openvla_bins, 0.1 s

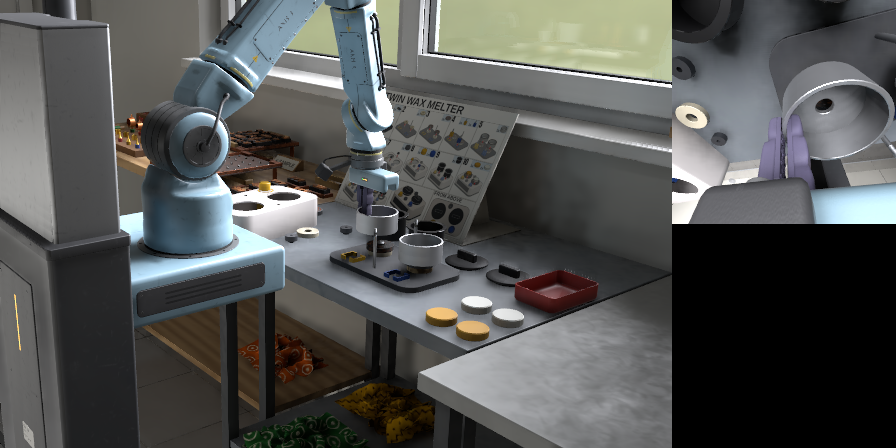R 56 -29 1682, -2 95 30, 62 25 -74, 3. Base. Camera 556, 2 -96 -29

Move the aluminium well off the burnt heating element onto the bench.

118 128 140 128 128 128 0 128 128 128
